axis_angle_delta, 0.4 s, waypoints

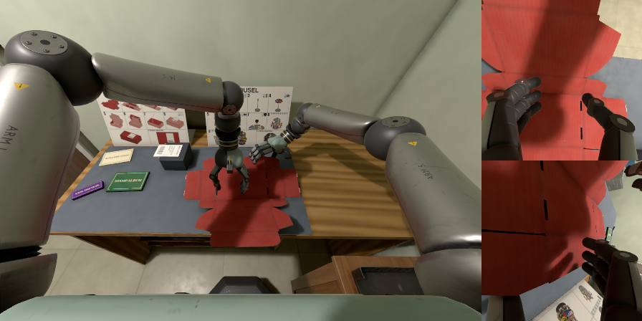R 623 -85 60, -28 71 -65, -22 61 76, 65, tips 0 -42 145, 23 41 147, 0 41 147, -23 41 147. L 443 35 132, -37 -1 -93, -2 100 0, 65, tips 0 42 145, 23 -40 147, 0 -40 146, -23 -40 146. Base. Head 0 48. Camera 135 -1 610, 67 0 -75, 0 -100 0

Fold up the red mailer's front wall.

right position: 0.0 0.0 0.0; gripper: 6.6; thumb: 0.0 -0.1 0.0; index: 0.0 0.0 0.0; middle: 0.0 0.0 0.0; ring: 0.0 0.0 0.0
left position: 5.4 -1.6 -5.9; rotation: 0.01 -1.00 0.00 19.0; gripper: 6.5; thumb: 0.0 0.0 0.0; index: 0.0 0.0 0.0; middle: 0.0 0.0 0.0; ring: 0.0 0.0 0.0
base: 0.0 0.0 0.0
